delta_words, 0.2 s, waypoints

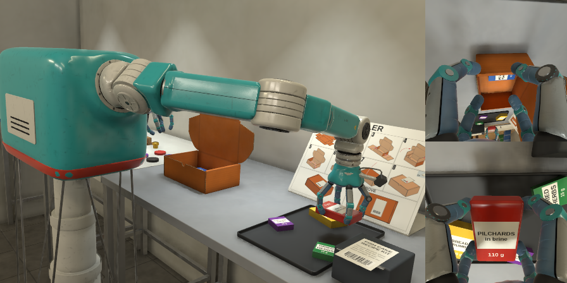R 342 367 903, 0 100 0, -100 0 8, 80, tips 0 -46 123, 48 0 123, 0 47 123, -46 0 123. L -191 283 1471, 33 93 -15, 5 14 99, 56, tips 0 35 123, 35 0 123, 0 -35 123, -35 0 123. Base. Camera 448, 1 21 98, 100 -4 0

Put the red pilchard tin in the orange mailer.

R left 63 up 16 away 75 cw 13 close 15t500536488i448500477m500449477r550500478 L right 0 tipaway 0 open 1t500500501i501500500m500500500r500500500 B500500500
